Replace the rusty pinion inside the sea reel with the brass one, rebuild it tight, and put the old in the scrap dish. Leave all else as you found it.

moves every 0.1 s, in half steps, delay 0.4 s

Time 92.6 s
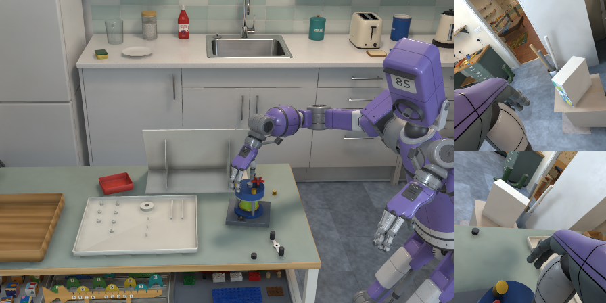C528 R521750667501600500434501425076t510500624i524590625m506591625r490541566e593712731 L605691516500600500583500556096t515512623i521394624m504394625r487393622e678690503

R529500517t505497500
R523500525t504495500
R513500531t501495500
R504500533t499497500
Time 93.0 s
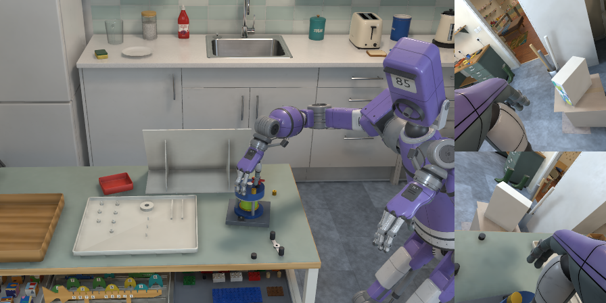C528 R526750663500600500434500425067t512508624i524590625m506591625r490541566e594711733 L605691516500600500583500556096t515512623i521394624m504394625r487393622e678690503

R502500519t498498500
R504502506
R512502499
R516500504
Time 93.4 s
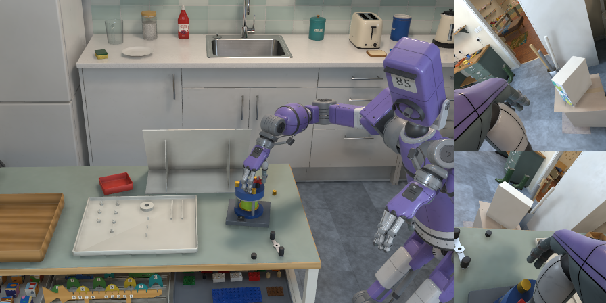C528 R531750668500600500434500425071t517505624i524590625m506591625r490541566e599708738 L605691516500600500583500556096t515512623i521394624m504394625r487393622e678690503

R517498511
R513498518
R503500530
R492502538
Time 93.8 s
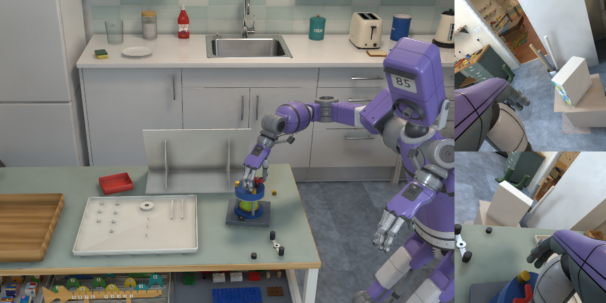C528 R532750670500600500434500425073t516503624i524590625m506591625r490541566e601707739 L605691516500600500583500556096t515512623i521394624m504394625r487393622e678690503

R491500527
R496500509
R498500499
hold
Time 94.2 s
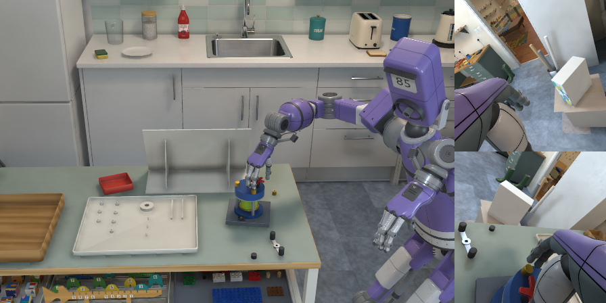C528 R534750674500600500434500425073t516503624i524590625m506591625r490541566e605704742 L605691516500600500583500556096t515512623i521394624m504394625r487393622e678690503

hold
hold
Rt499506500i500494500m500495500
Rt499512500i500488500m500489500
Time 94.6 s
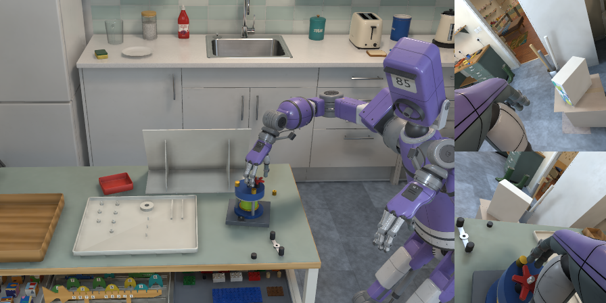C528 R533750678500600500434500425073t516503624i524590625m506591625r490541566e606703742 L605691516500600500583500556096t515512623i521394624m504394625r487393622e678690503

Rt500512500i500487500m500488500
Rt500511500i500488500m500488500
Rt500510500i500490500m500489500
Rt500509500i500495500m500494500
Rt501500500i499500500m500499499
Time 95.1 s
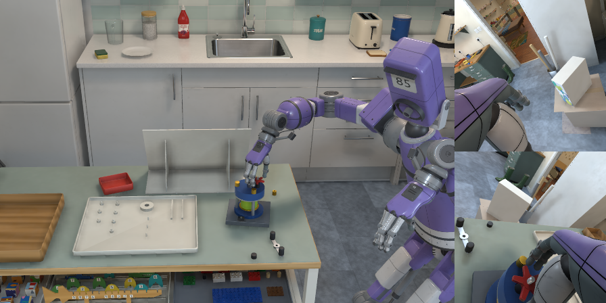C528 R533750677500600500434500425058t515510624i524582625m506584626r490541566e606703742 L605691516500600500583500556096t515512623i521394624m504394625r487393622e678690503

Rt501505499i499498499m500498498r500500498
Rt501509498i499496499m500495498r500500497
Rt501510498i500495499
Rt500511498i500493499m499493499r500500497
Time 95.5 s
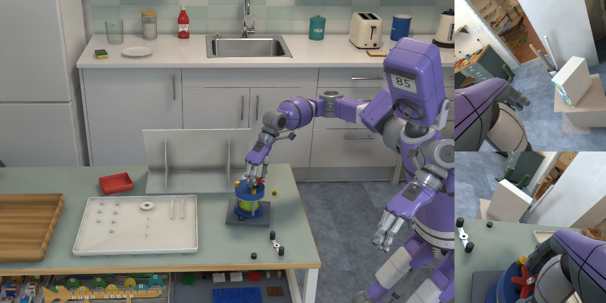C528 R533750677500600500434500425044t515516625i524574626m507576626r490541566e605703742 L605691516500600500583500556096t515512623i521394624m504394625r487393622e678690503

Rr500500497
hold
Rr500500497
hold
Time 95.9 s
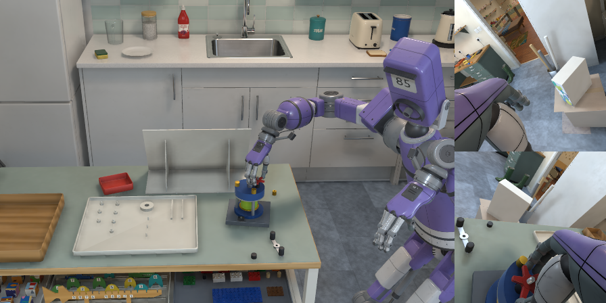C528 R533750677500600500434500425043t515517624i523574625m507576625r490541563e606703742 L605691516500600500583500556096t515512623i521394624m504394625r487393622e678690503

hold
R500498500t501511499r500501497
hold
R500496500
Ri500495499r500501499
hold
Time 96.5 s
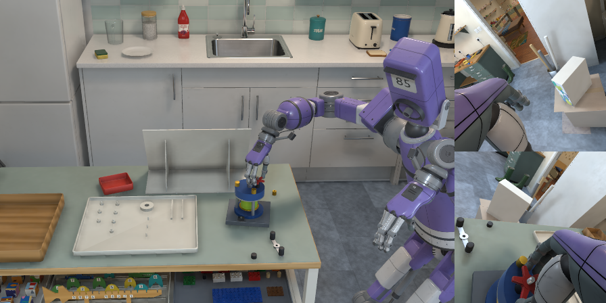C528 R533750677500600500434500425042t515517624i523573625m506575625r490541559e606703742 L605691516500600500583500556096t515512623i521394624m504394625r487393622e678690503

hold
R500486500
R500474500
R500466500
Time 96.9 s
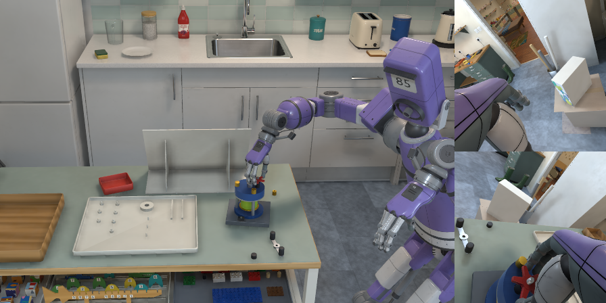C528 R533750677500600500434500425042t515517624i523573625m506575625r490542556e605703742 L605691516500600500583500556096t515512623i521394624m504394625r487393622e678690503

R501464498
R504454488500504500500
R510446471500510500500
R518464442500520500500
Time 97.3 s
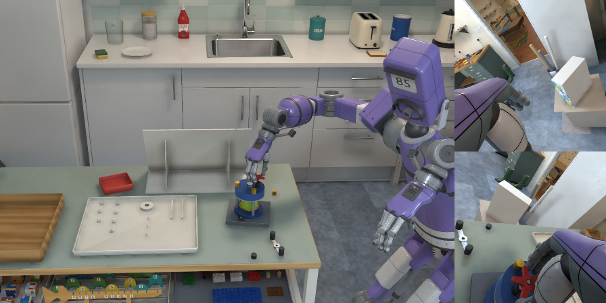C528 R533747677500600500434500425042t515517624i523573625m506575625r490542556e605702742 L605691516500600500583500556096t515512623i521394624m504394625r487393622e678690503

R528490413500528500500
R532514400500530500500t500512498r499501500
R532524400500528500500e446540451
R531530402500528500500
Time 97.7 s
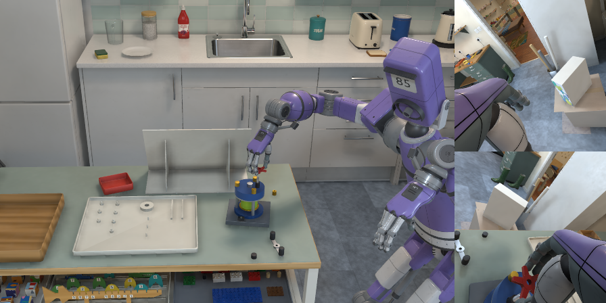C528 R534736674500600500430500428042t515517624i523573625m506575625r490542556e604701742 L605691516500600500583500556096t515512623i521394624m504394625r487393622e678690503

R531532402499530502500
R528544409497530501500
R526558417498532499500
R522576433500534500500
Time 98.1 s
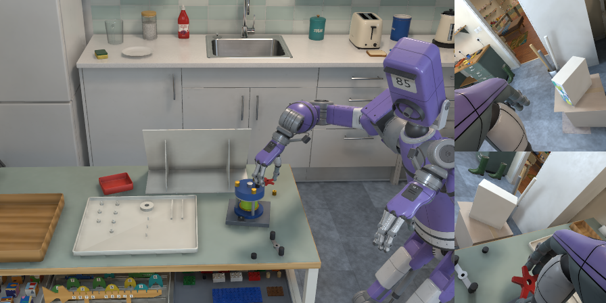C528 R540739656500600500419501442042t515517624i523573625m506575625r489543556e595708734 L605691516500600500583500556096t515512623i521394624m504394625r487393622e678690503

R517588448500534500500
R510594471500528500500e505552460
R505596485500522500500e514544476
R502578496
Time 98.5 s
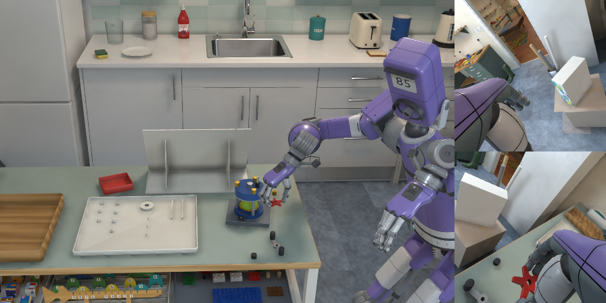C528 R547750635500600500407500464042t515517624i523573625m506575625r489543556e584720718 L605691516500600500583500556096t515512623i521394624m504394625r487393622e678690503

R501556498500504500500
R500530500
hold
hold
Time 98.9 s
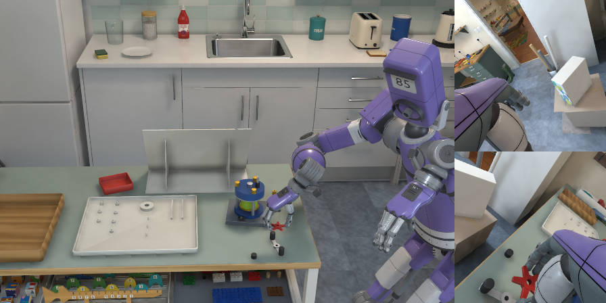C528 R549769629501600500402500482042t515517624i523573625m506575625r489543556e584732708 L605691516500600500583500556096t515512623i521394624m504394625r487393622e678690503

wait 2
R502518501499490502500
R504538502499482502500
R503548504
R501544503500494500500
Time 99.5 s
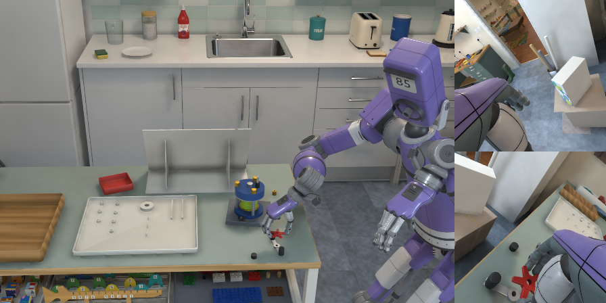C528 R549774629500600500401500483042t515517624i523573625m506575625r489543556e587735708 L605691516500600500583500556096t515512623i521394624m504394625r487393622e678690503

R500534500
R500522500
hold
R500504500
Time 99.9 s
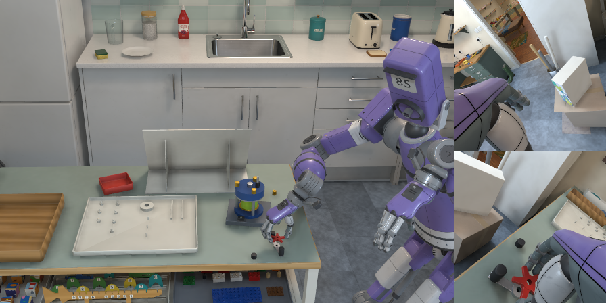C528 R549780630500600500403500475042t515517624i523573625m506575625r489543556e589736710 L605691516500600500583500556096t515512623i521394624m504394625r487393622e678690503

hold
hold
Rt500509499i501497500m500495499
Rt500503500i500499500m500498500
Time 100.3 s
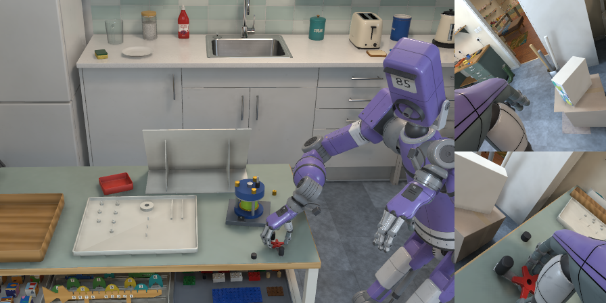C528 R549786630500600500403500474042t515517624i523573625m506575625r489543556e591737710 L605691516500600500583500556096t515512623i521394624m504394625r487393622e678690503

Rt500499500i500501500m500501500
Rt500499500m500501500
Rt500498500i500502500m500502500
Rt500498500i500503500m500503500
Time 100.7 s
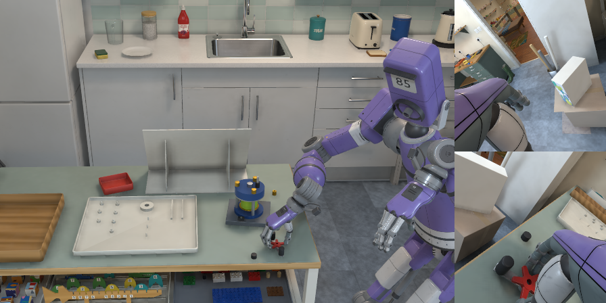C528 R549786630500600500403500474042t515517624i523573625m506575625r489543556e591737710 L605691516500600500583500556096t515512623i521394624m504394625r487393622e678690503

Rt500495500i500507500m500506500r500499501
Ri500507500r500499505
Rt500497500r501497507
Rr501498507
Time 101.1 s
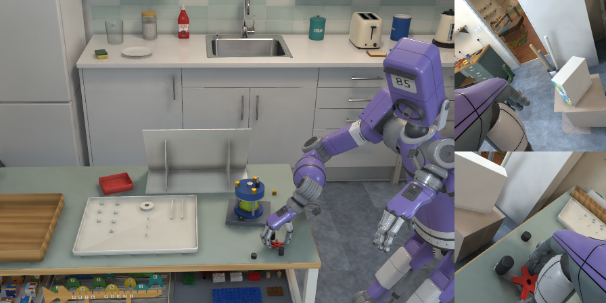C528 R549786630500600500403500474047t515514624i523575625m507577626r489543556e591737710 L605691516500600500583500556096t515512623i521394624m504394625r487393622e678690503

hold
R500498500t500501500r500500503
hold
R500498500
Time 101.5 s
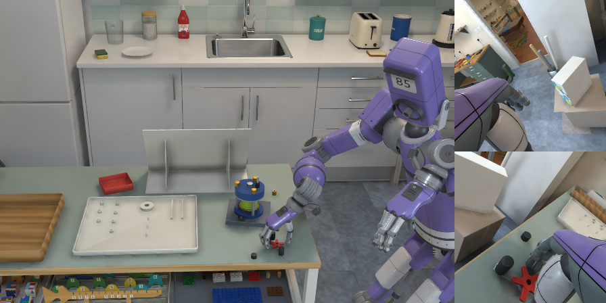C528 R549786630500600500403500474057t515510624i523582625m507582626r489542560e591737710 L605691516500600500583500556096t515512623i521394624m504394625r487393622e678690503

R500492500
R500472500500496500500e487484503
R500450500500492500500e483474507
R500424500500488500500e479464512
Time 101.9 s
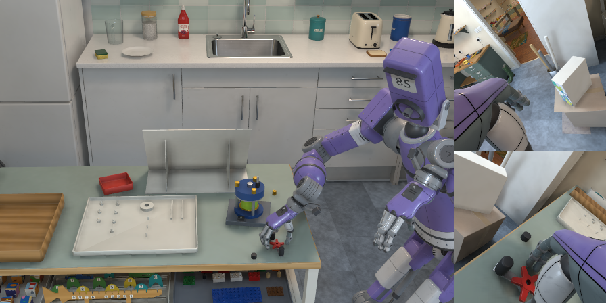C528 R549785630500600500403500474057t515511624i523582625m507583626r490540565e591737710 L605691516500600500583500556096t515512623i521394624m504394625r487393622e678690503

R498402504500484500500
R492392512500480500500
R485394521501478498500
R475402537501476498500
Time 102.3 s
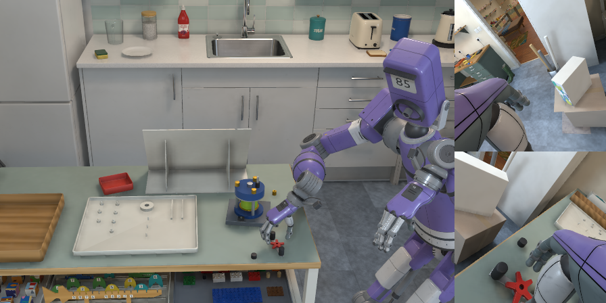C528 R549778630500600500404500471057t515511624i523582625m507583626r490541566e589735711 L605691516500600500583500556096t515512623i521394624m504394625r487393622e678690503

R463414551500476500500
R452432568500478500500
R444452580500478500500
R441470587500480500500
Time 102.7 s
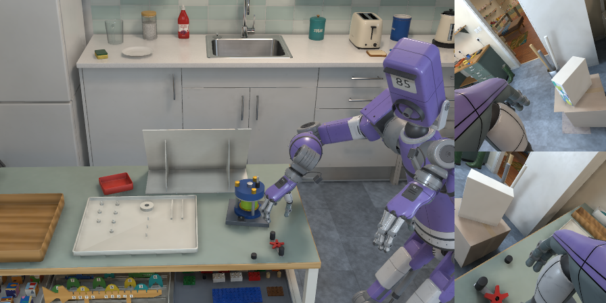C528 R547757633500600500410500457057t515511624i523582625m507583626r490541566e585724716 L605691516500600500583500556096t515512623i521394624m504394625r487393622e678690503

R437480589500482500500e531460545
R436484591500482500500
R437486589500480500500
R440492588500478500500
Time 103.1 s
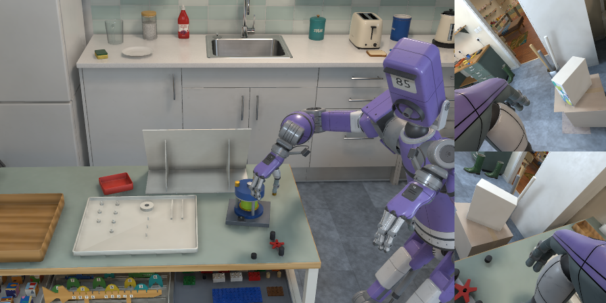C528 R537744647500600500418500443057t515511624i523583625m507583626r490541566e588713726 L605691516500600500583500556096t515512623i521394624m504394625r487393622e678690503

R442498585500476500500
R452502568502478501500
R467502548502484501500
R483502525502490501500
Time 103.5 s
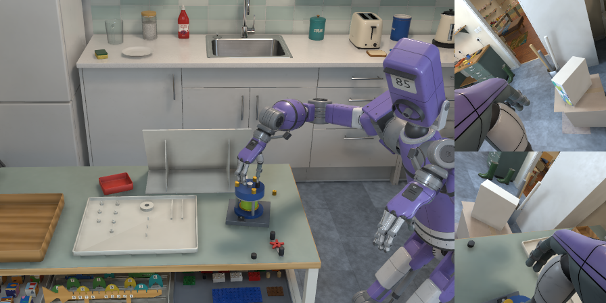C528 R524740666500600500426500432057t515511624i523583625m507583626r490541566e593706733 L605691516500600500583500556096t515512623i521394624m504394625r487393622e678690503

hold
hold
hold
R500520500t500506500i500494500m500494499
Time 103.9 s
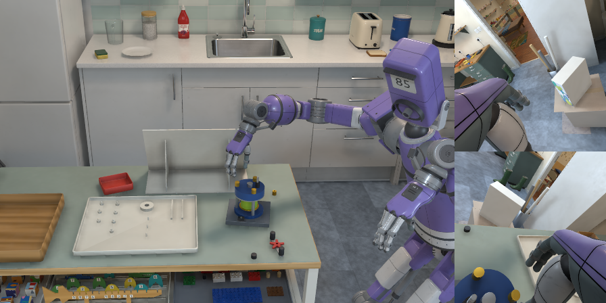C528 R515741679500600500436500423057t515511624i523583625m507583626r490541566e593706733 L605691516500600500583500556096t515512623i521394624m504394625r487393622e678690503

R500540500t500511500i500489500m500488499
R500556500t500512500i500488500m500488500
R499558502t500511500i500488500m500489500
R500548500t500505500i500496500m500495500
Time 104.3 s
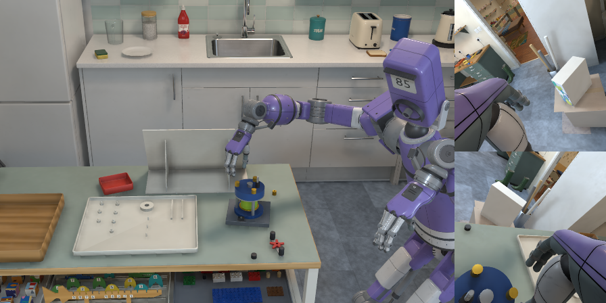C528 R515741679500600500437500422057t515511624i523583625m507583626r490541566e592706733 L605691516500600500583500556096t515512623i521394624m504394625r487393622e678690503

R500532500500502500500t500503500i500496500m500496500
R500516500t501500500i501500500m500499500
Rt501505499i500497500m500497500r500500499
Rt501510498i500495499m500495499r500500497
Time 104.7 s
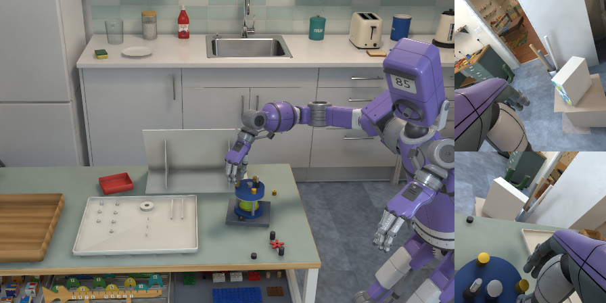C528 R515752679500600500437500422030t515524625i523568625m507569625r490541566e593709733 L605691516500600500583500556096t515512623i521394624m504394625r487393622e678690503

Rt501511497i499494499m499494498
Rt500499500i500501500m500501500r500500502
R492500503
R485500508500498500500t499493502
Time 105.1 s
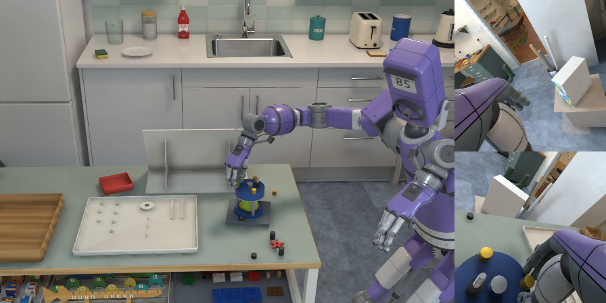C528 R515755679500600500436500423024t515527624i524566625m507566625r490541565e594711733 L605691516500600500583500556096t515512623i521394624m504394625r487393622e678690503

R487500521t499497501
R502500532
R528500512
R547500477i500497500
